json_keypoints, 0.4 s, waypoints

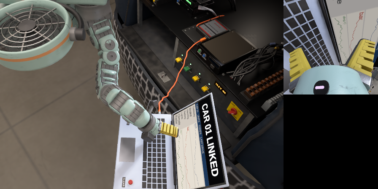R 540 -397 75, 61 -7 -79, 79 -9 61, 86. Camera 481 -761 866, -4 57 -82, 100 6 0
{"arm": {"points": [467.2, -388.2, 170.2, 498.2, -392.0, 42.8, 581.7, -401.3, 107.6]}}

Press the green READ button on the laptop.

{"arm": {"points": [404.9, -332.5, 186.6, 447.3, -341.6, 71.1, 493.5, -354.0, 103.4]}}
